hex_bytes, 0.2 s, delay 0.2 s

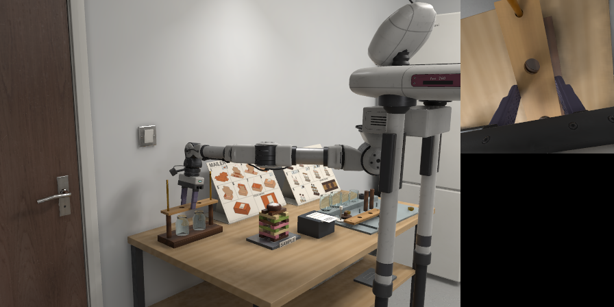R -176 498 1677, -12 99 -12, -70 0 72, 53. Base. Camera 1419, 0 17 99, 100 1 0

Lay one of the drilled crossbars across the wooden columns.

7FF8007F97FF80B802680800800800
